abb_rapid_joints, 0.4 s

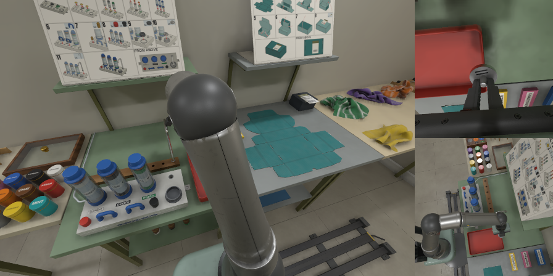R joints -32 23 -29 102 -8 59 -81, 531 11 104, 1 -31 -95, 100 1 1, 11. Torso joints 446. Base. Camera 11 127 602, 70 -20 -69, -28 -96 0
MoveAbsJ [-32.2,23.1,-28.9,101.6,-8.4,59.2,-80.8], vmax, fine, tool0;
g_MoveTo 10.8;
Set_torso [445.6];
Set_base [0.0,0.0,0.0];

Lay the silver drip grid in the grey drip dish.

MoveAbsJ [-43.5,11.4,-27.0,112.2,-13.9,63.2,-66.7], vmax, fine, tool0;
g_MoveTo 9.0;
Set_base [-0.1,0.1,0.0];
